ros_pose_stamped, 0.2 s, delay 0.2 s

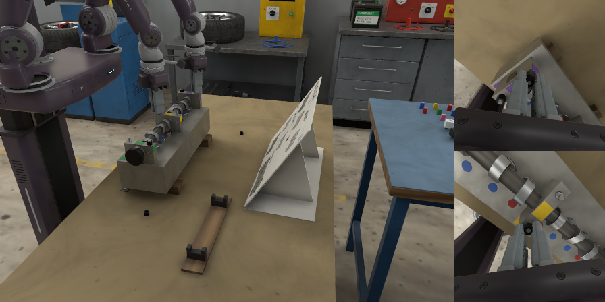R 347 -12 194, 0 0 -100, 79 -62 0, 12. L 409 192 195, 0 0 -100, 65 -76 0, 12. Base. Camera 807 -970 627, -21 85 -49, 97 24 0
right_pose: {position: {x: 0.3468, y: -0.0116, z: 0.1943}, orientation: {x: 0.900, y: 0.437, z: 0.000, w: 0.002}}
right_gripper: {position: 0.0121}
left_pose: {position: {x: 0.4094, y: 0.1924, z: 0.1948}, orientation: {x: 0.939, y: 0.344, z: -0.003, w: 0.001}}
left_gripper: {position: 0.0121}
base: {forward: 0.0000, left: 0.0000, turn_left: 0.000}

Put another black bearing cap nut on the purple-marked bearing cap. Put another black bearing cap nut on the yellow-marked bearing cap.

right_pose: {position: {x: 0.3471, y: -0.0107, z: 0.1945}, orientation: {x: 0.900, y: 0.437, z: 0.004, w: 0.000}}
right_gripper: {position: 0.0271}
left_pose: {position: {x: 0.4100, y: 0.1923, z: 0.1961}, orientation: {x: 0.940, y: 0.340, z: -0.004, w: 0.000}}
left_gripper: {position: 0.0221}
base: {forward: -0.0001, left: 0.0001, turn_left: 0.000}
